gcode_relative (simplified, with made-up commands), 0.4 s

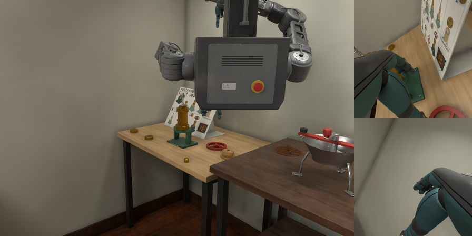R 517 14 694, 52 1 -85, 84 -19 51, 96, tips 15 -12 123, 21 106 124, 4 106 125, -13 107 122. L 426 46 179, -1 0 -100, -65 -76 0, 89, tips 15 5 124, 24 -99 126, 6 -99 125, -10 -40 66. Base. Camera -1128 220 564, 97 1 -25, 1 -100 0

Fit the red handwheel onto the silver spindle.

T2 G91 G1 X-42.3 Y-38.9 Z-69.4 A-0.3 B-0.1 C6.3 S88.4
